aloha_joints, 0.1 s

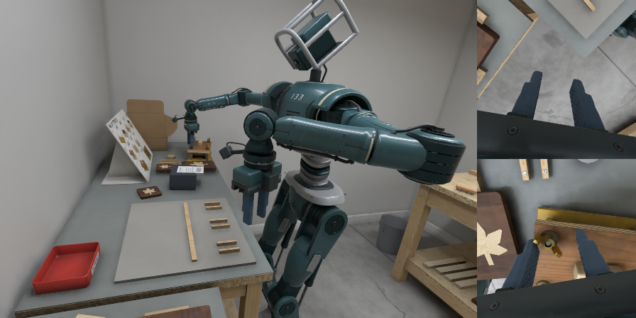R joints 77 78 -88 83 -93 80 -4, 422 -530 106, -1 -3 -100, 16 -99 3, 46. L joints 80 84 -76 118 -89 95 -26, 355 384 196, -3 1 -100, -87 -50 2, 36. Torso joints 474. Base. Camera 542 860 498, -26 -91 -32, -96 25 7
[1.391, 1.465, -1.328, 2.065, -1.547, 1.661, -0.453, 0.32, 1.351, 1.369, -1.542, 1.452, -1.620, 1.395, -0.075, 0.42, 0.474, 0.000, 0.000, 0.000]

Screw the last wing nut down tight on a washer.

[1.391, 1.466, -1.328, 2.066, -1.547, 1.660, -0.453, 0.32, 1.347, 1.378, -1.541, 1.473, -1.615, 1.388, -0.091, 0.42, 0.474, 0.000, 0.000, 0.000]
